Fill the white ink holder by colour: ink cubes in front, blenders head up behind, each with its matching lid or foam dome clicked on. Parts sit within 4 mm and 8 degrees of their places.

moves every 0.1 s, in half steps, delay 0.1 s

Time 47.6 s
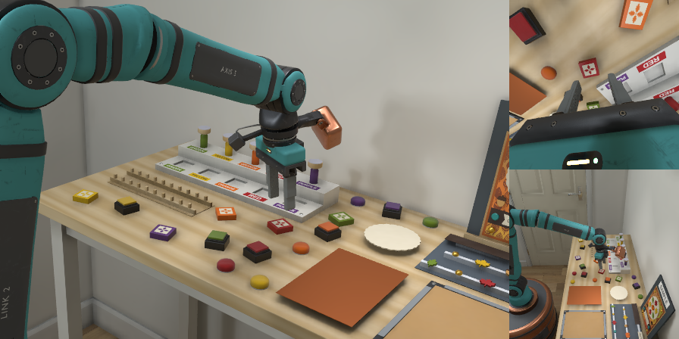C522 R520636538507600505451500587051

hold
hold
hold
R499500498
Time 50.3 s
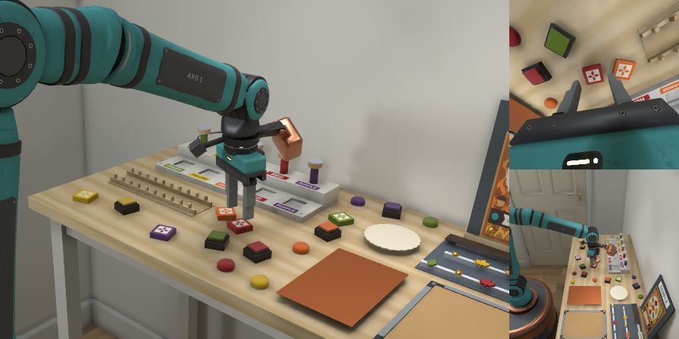C522 R500639535503600502446500584051

hold
R500516497
R500534497
R500542497
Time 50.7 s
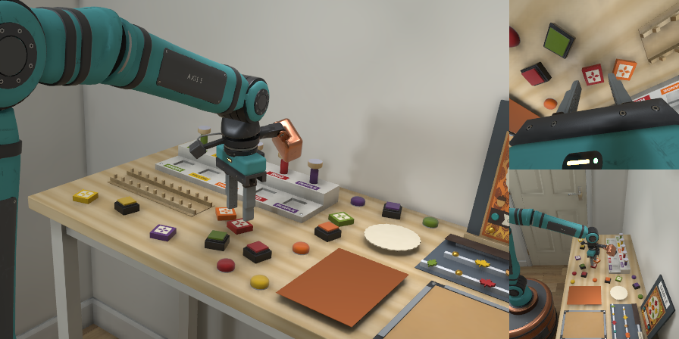C522 R500641535503600502446500584051

R500538497
R499524498
hold
R499504498
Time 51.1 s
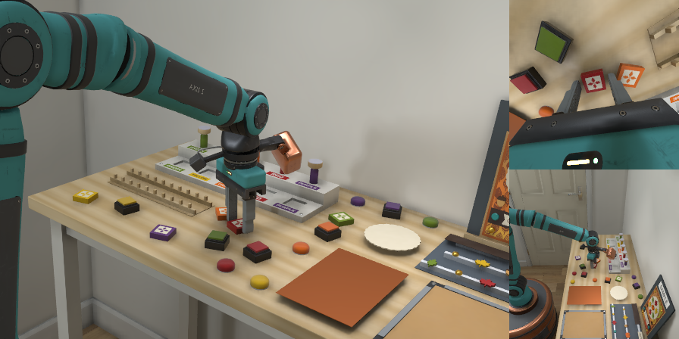C522 R500647535503600502446500584051

hold
hold
hold
R500498500500500500476
hold
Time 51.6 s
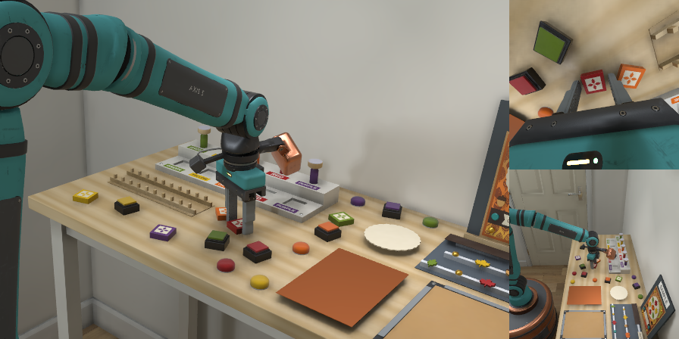C522 R500647535503600502446500584051

hold
hold
R499492496
R500480493500498500500
R505462476
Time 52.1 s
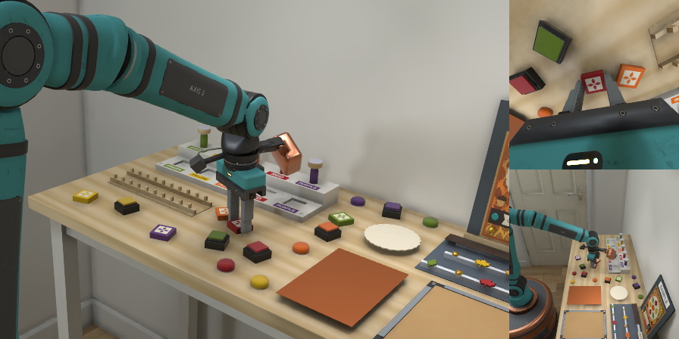C522 R500647535503600502446500584037

R514444452500494500500
R524432425500492500500
R532426402500490500500
R535432389500488500500
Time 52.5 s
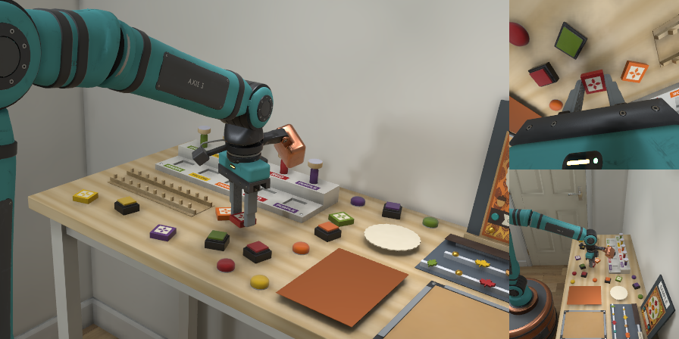C522 R502640529503600502444500583037

R535444387500488500500
R528468404498490501500
R518500437
R509518468
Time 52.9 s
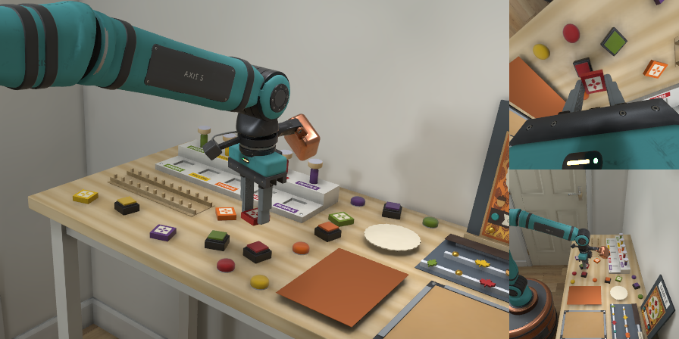C522 R507631512502600503439499579037

R503522488
hold
hold
R499500498
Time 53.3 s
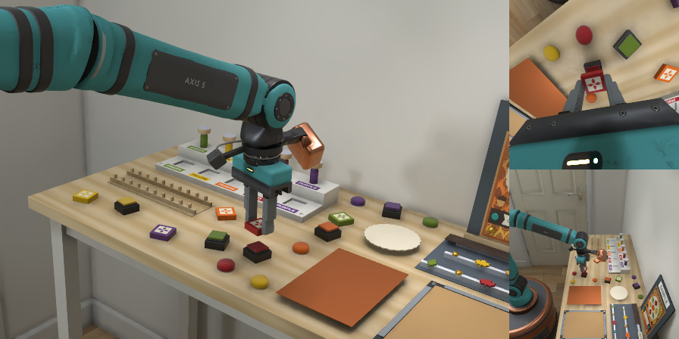C522 R509634508502600502438500579037

hold
hold
R497518500
R497536500502498499500
R497544500
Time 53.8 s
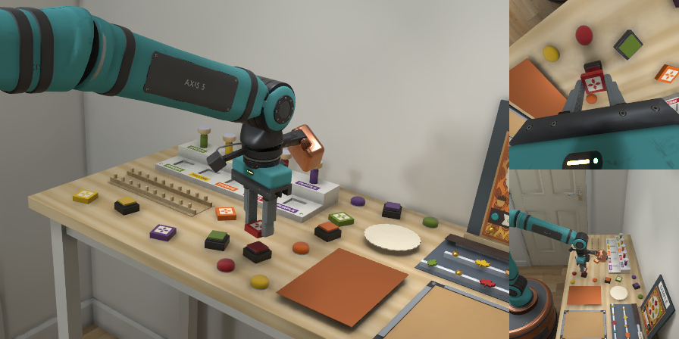C522 R509635508502600502438500579037

R499540498
R499532498
R500526500
R499524498
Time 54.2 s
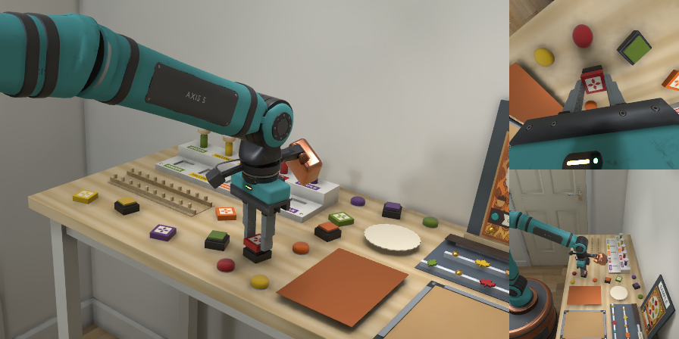C522 R509642508503600502437500578037

R499524498
R499524498
R499528498
R499530498
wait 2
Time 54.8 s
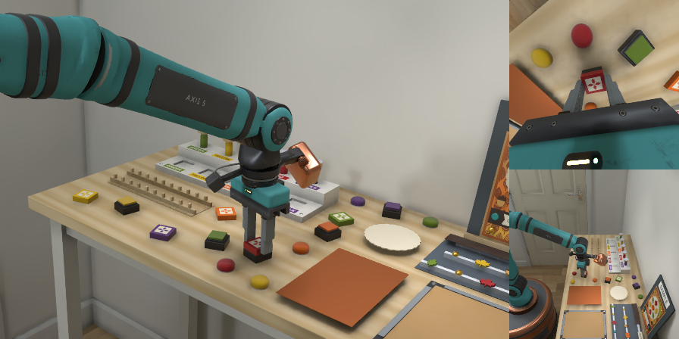C522 R509643508503600503437500578037

R499500498
R500472503500498500500
R500448527500496500500
R500430557502492499500
R502434593500490500500
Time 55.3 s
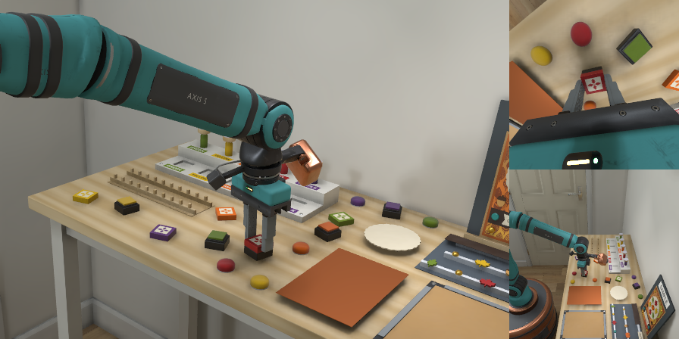C522 R509641509503600503437500577037

R504448619500486500500
R507462637500486500500
R506470642500484500500
R506476645503484500500
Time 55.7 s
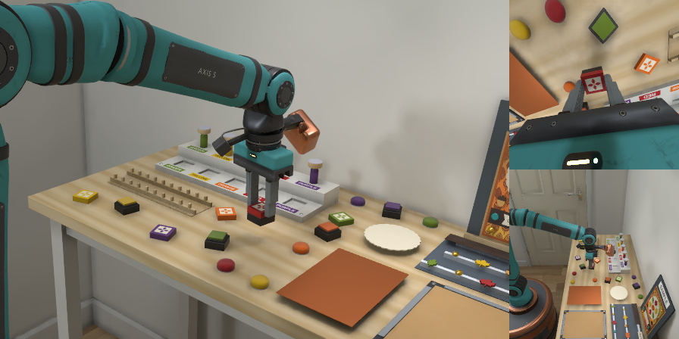C522 R510632526503600502432500573037

R504482646501484502500
R505488648503486500500
R507496647500486500500
R506506638502486499500
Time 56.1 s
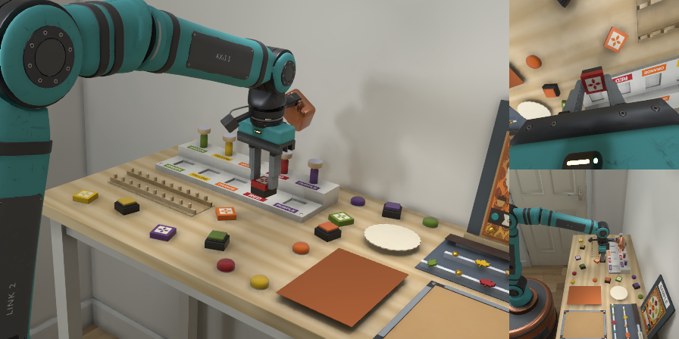C522 R511629550502600503426500567037

R505518624502486499500
R502532586
R501538549
R499532518
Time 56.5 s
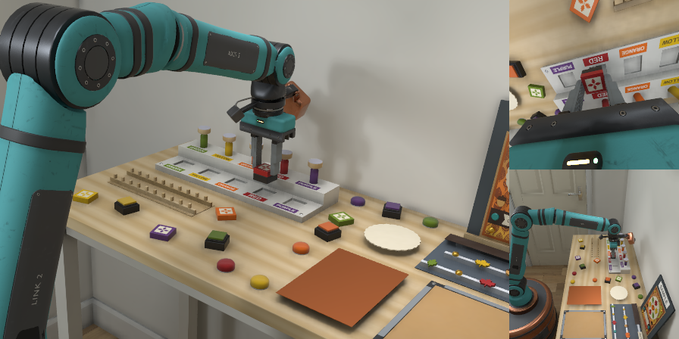C522 R512631571503600503421500561037

R501520504
R499510498
hold
hold
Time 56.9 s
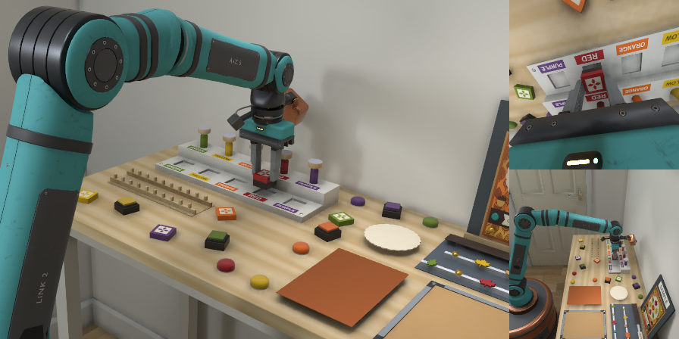C522 R512636573503600503420500561037

hold
R500508497
R500518497
R500524497
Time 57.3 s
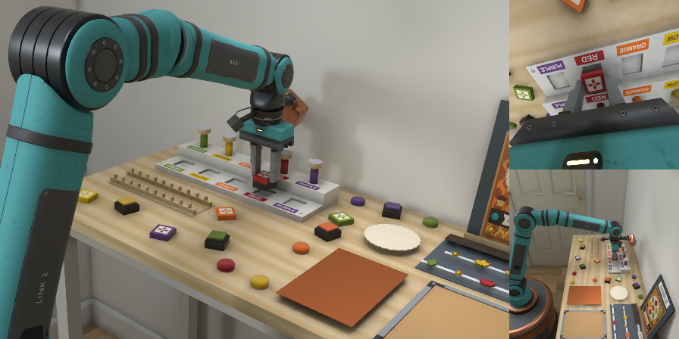C522 R512637573503600504420500561037

R499522498
R499516498
R499510498
hold
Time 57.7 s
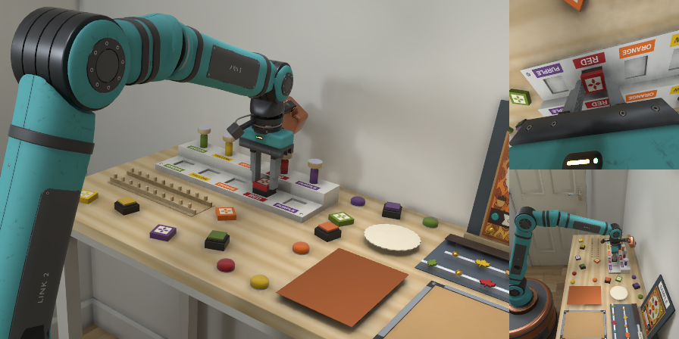C522 R512641573503600503420500561037

hold
hold
R500498497500500500513
hold
hold
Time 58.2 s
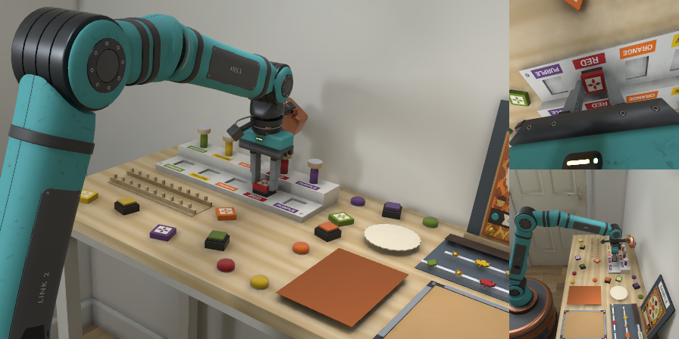C522 R512641573503600504420500561038

R499498498
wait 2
R498484497500502500500
R492470493500508500500
R476460471500528500500
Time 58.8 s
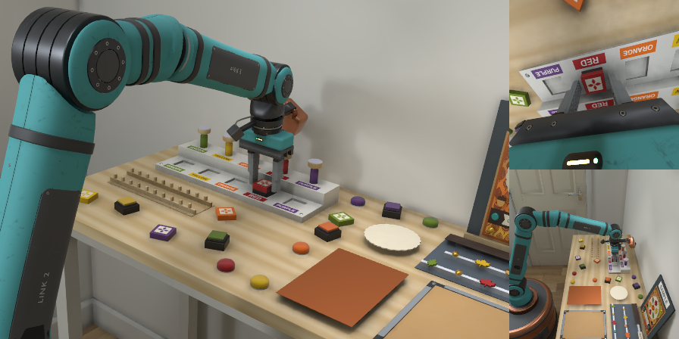C522 R512641573502600503421500561050

R454458442500548500500
R434464412500568500500
R421472394500580500500
R417488392498584501500
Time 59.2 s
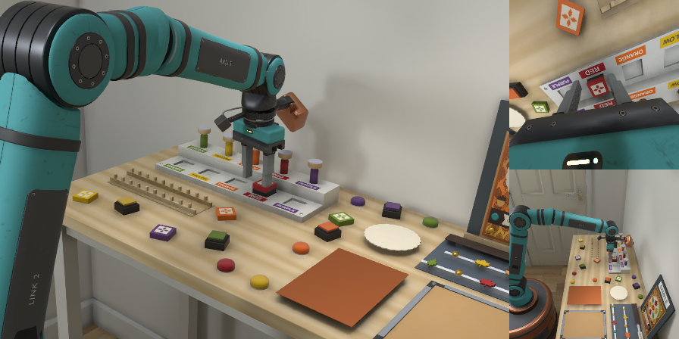C522 R506635566503600503436500576050

R423504400498580501500
R443522427498558501500
R468532457498536501500
R486530481
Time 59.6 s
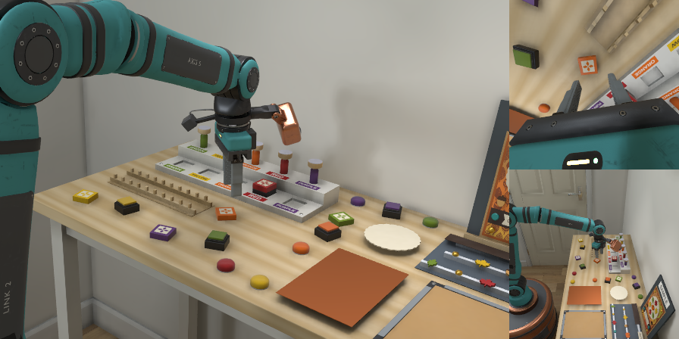C522 R494635550504600501474500597050

R495522494
hold
hold
hold
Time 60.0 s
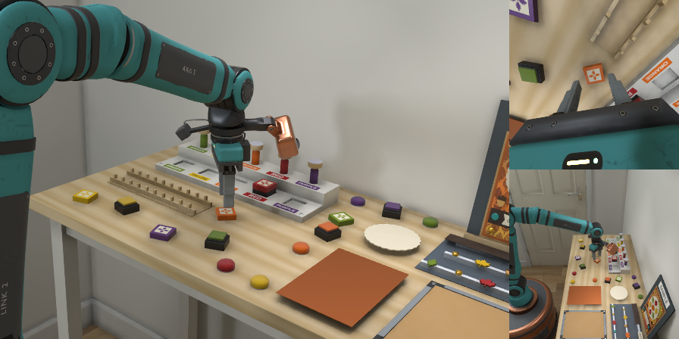C522 R493639548503600500481500598050

hold
R499516498
R499534498
R499542498
R500538500
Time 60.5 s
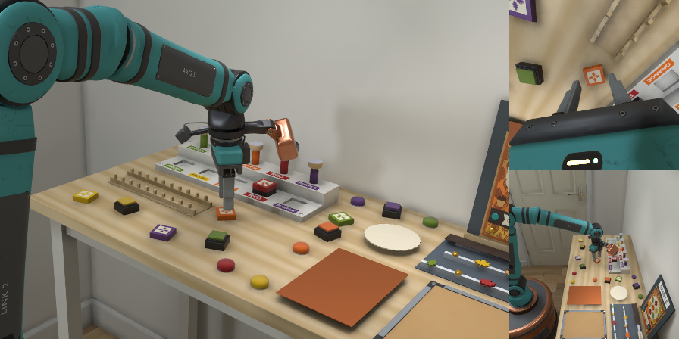C522 R492642548503600500481500598050

R499522498
R499512498
R499504498
hold
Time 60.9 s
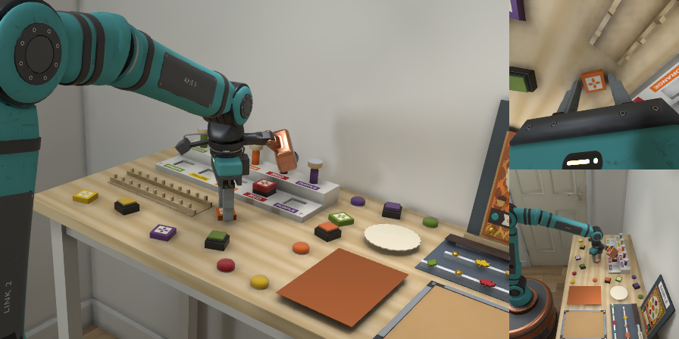C522 R492647548503600500481500598050

hold
hold
R500498497502500499477
hold
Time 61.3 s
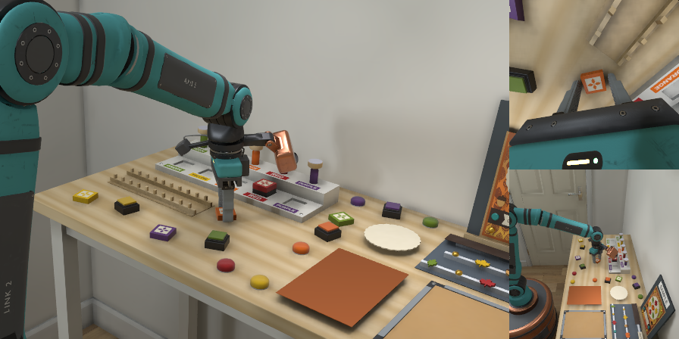C522 R492647548503600500481500598049

hold
hold
R500496500500498500500
R503486498
R511472494500494500500
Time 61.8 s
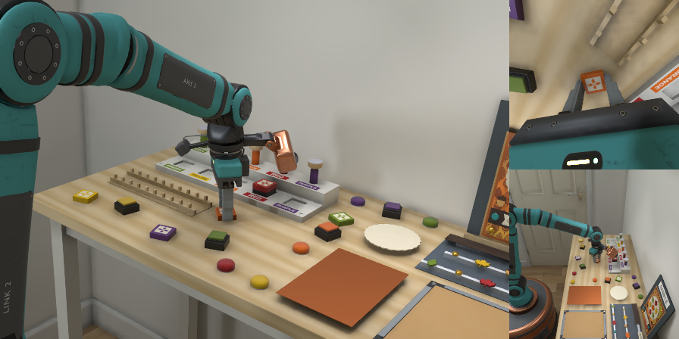C522 R493647548504600501481500598037

R535456487500488500500
R563444478500480500500
R593440471500474500500
R613442464500470500500
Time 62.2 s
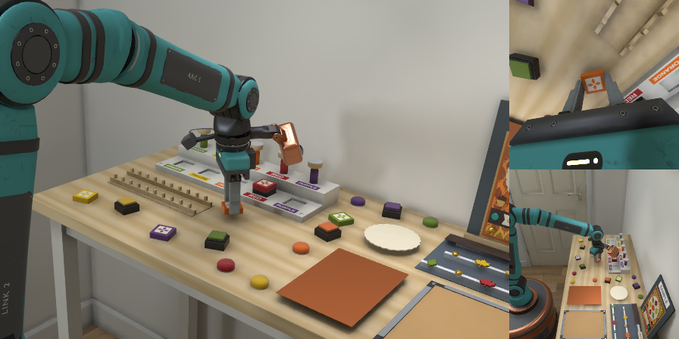C522 R497642546503600501475500597037

R626446458500466500500
R631452455500466500500
R633458454499464498500
R633464454499466498500
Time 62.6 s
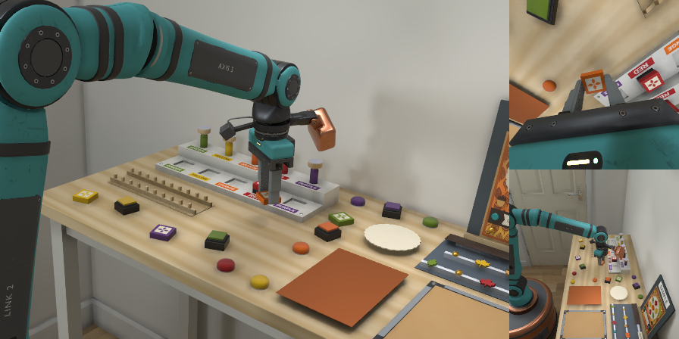C522 R516633540502600502458500591037

R628476457500468497500
R617492460502470499500
R584512472502478499500
R547526483499486498500
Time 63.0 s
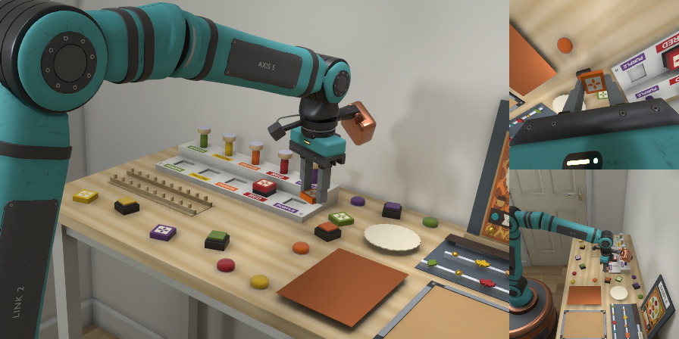C522 R537629533502600502442500582037

R517528492499494498500
R503520498
hold
R497502500
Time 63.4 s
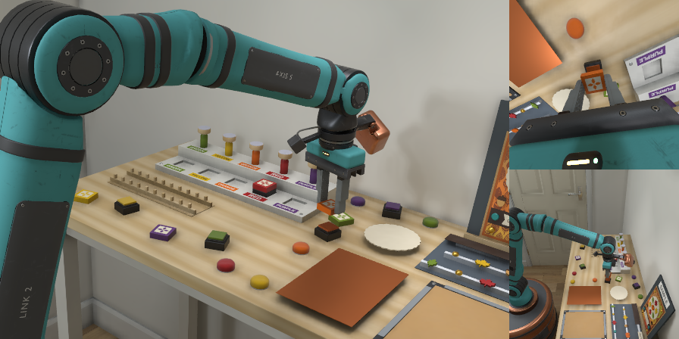C522 R543633531503600502437500578037

hold
R497498500
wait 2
R499516498500502500500
R497534500
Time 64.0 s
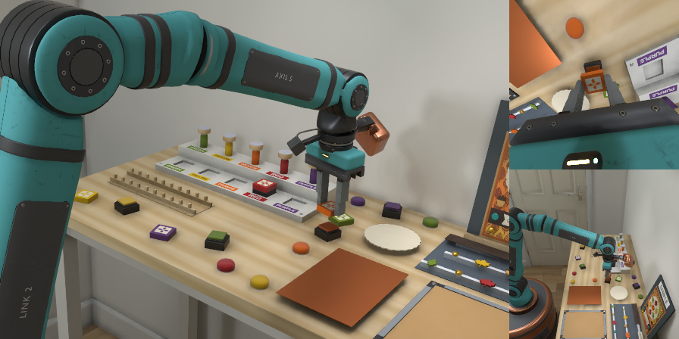C522 R543634532503600502437500578037

R497544500502504499500
R497542500
R499532498
R499526498500500500500
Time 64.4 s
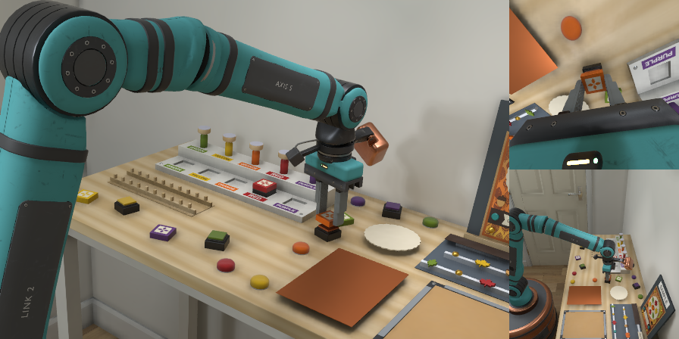C522 R543640532503600503439500579037

R499524498
R497524500
R497524500
R497528500
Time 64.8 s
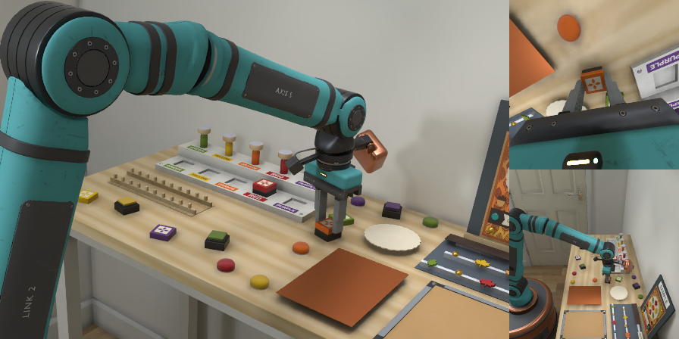C522 R543643532503600502439500579037

hold
hold
hold
R499498498
R495470504500498500500
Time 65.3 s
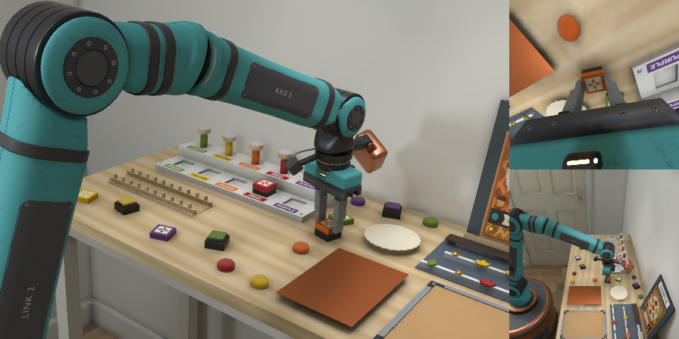C522 R543643532504600503439500579037

R478446524502496499500
R455426546502492499500
R427430577502488499500
R410444597500486500500
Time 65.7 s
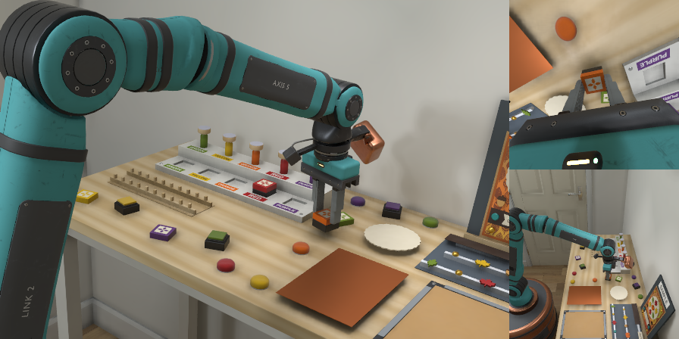C522 R541637535504600503437500578037

R398460611500484500500
R394468616500484500500
R391476618501484502500
R391482618501484502500
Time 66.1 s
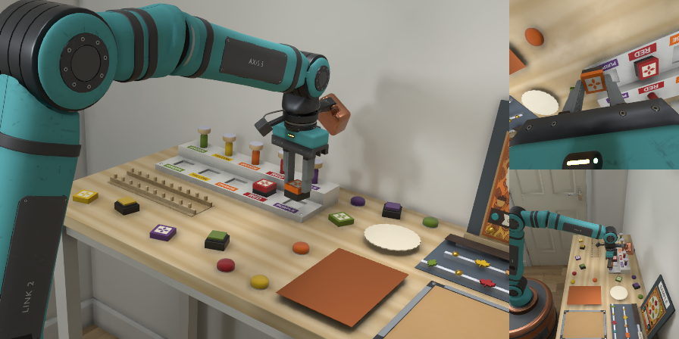C522 R526630551504600503431501572037

R390490620501484502500
R391496618501484502500
R398506614501484502500
R408520601501486502500
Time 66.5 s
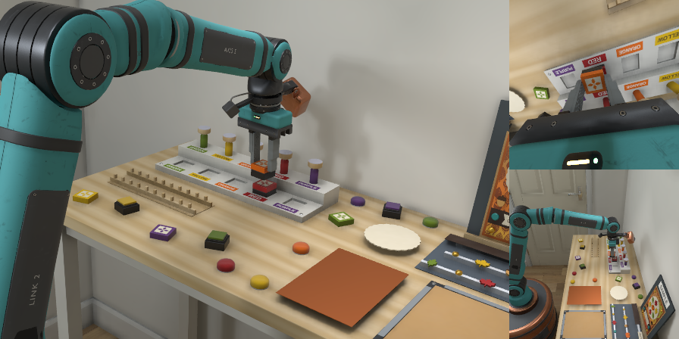C522 R509628571503600503425500566037

R435532571501490502500
R461542539500494500500
R485534514
R497522502
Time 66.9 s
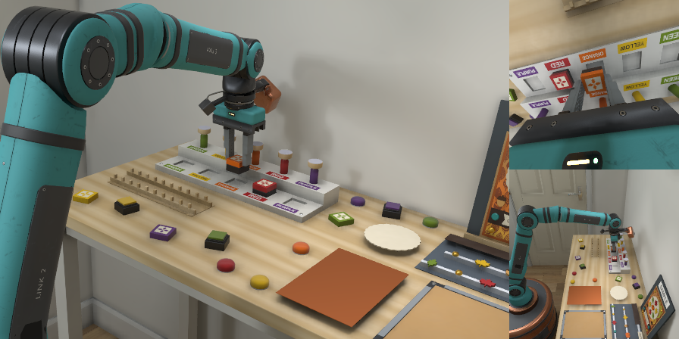C522 R497633584503600503420500561037

R500510500
hold
hold
R500498497
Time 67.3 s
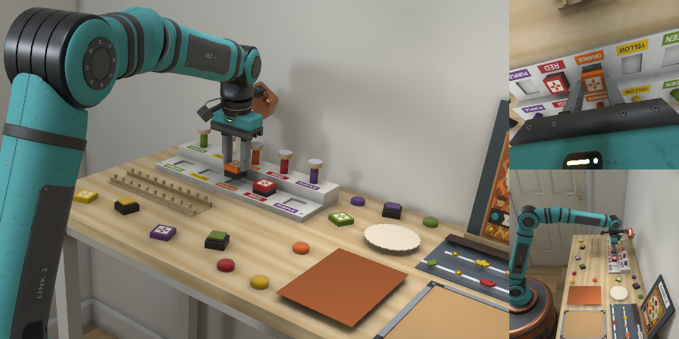C522 R496636585503600503420500560037

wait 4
R500498497
hold
hold
R502508496
R503518498
R503524498
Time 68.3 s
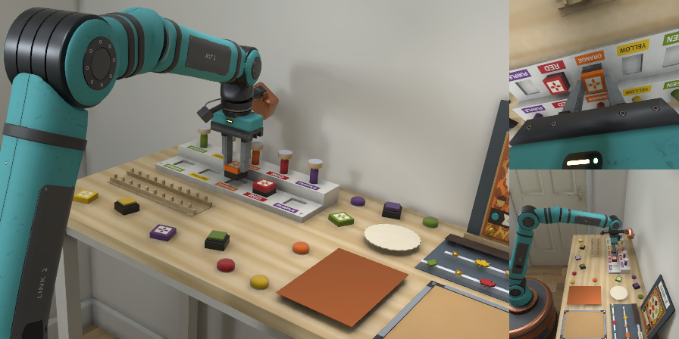C522 R496636585503600503420500560037

R502522499
R500516497
R500510497
hold
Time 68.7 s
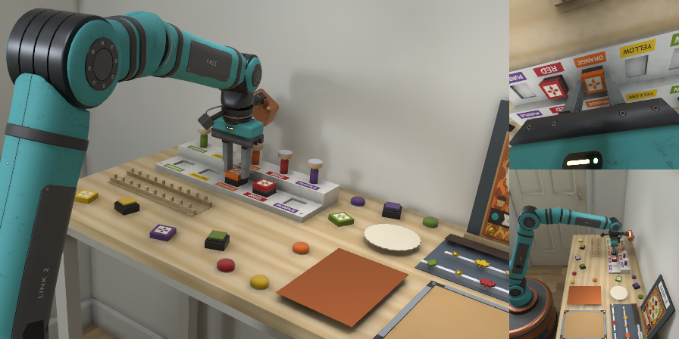C522 R497640585503600503420500560037

hold
hold
hold
R500498497498500501513
hold
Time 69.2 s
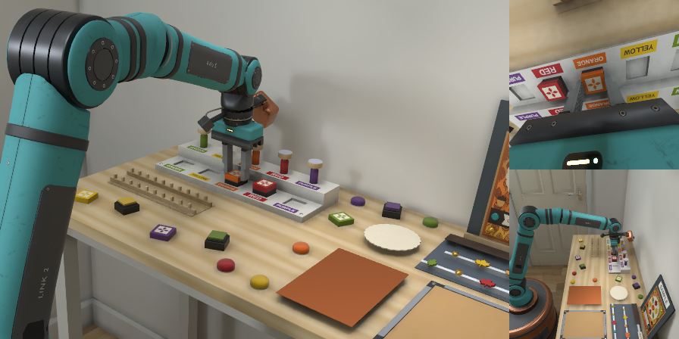C522 R497641585503600503420500560037

hold
hold
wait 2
R499482498502498499500
R492466496
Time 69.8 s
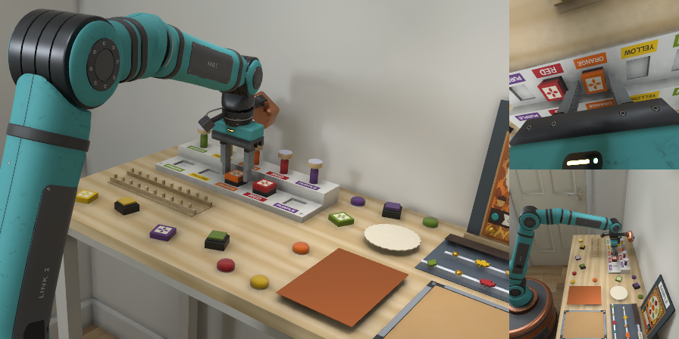C522 R497641585502600503420500560050

R465452486502494499500
R431448474502492499500
R397452465500488500500
R373460457500486500500
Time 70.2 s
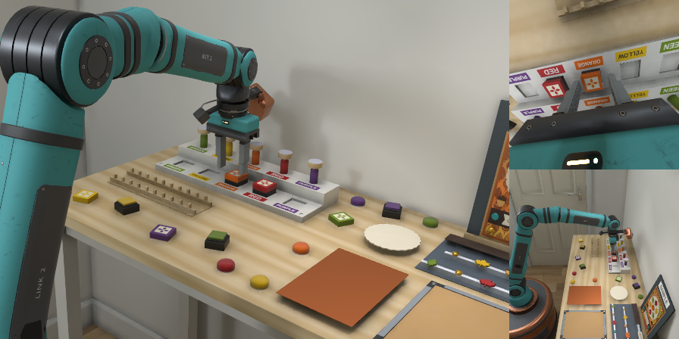C522 R492636583503600503419500558050

R361470454500484500500
R356478450501484502500
R353482450500484503500
R352486448500484503500
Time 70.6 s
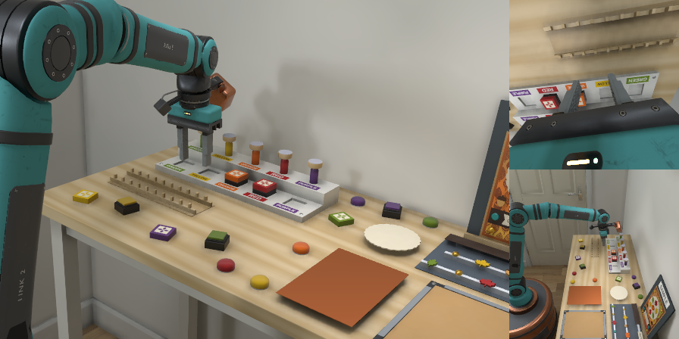C522 R471630577503600504414501551050

R352492448498484501500
R352498448498482501500
R353504450498482501500
R354510451500484503500
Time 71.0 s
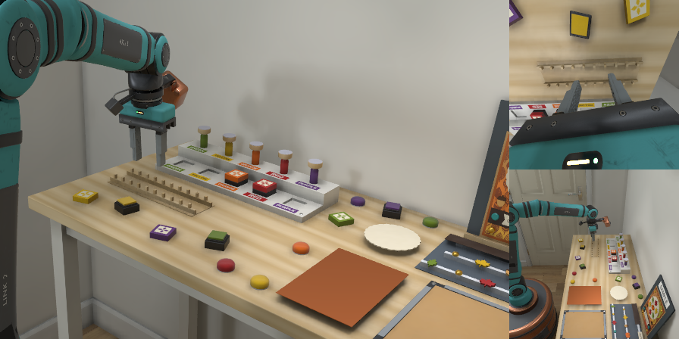C522 R447629569502600503410501543050

R361520454501484502500
R377532459501486502500
R415542469
R452546483500494503500
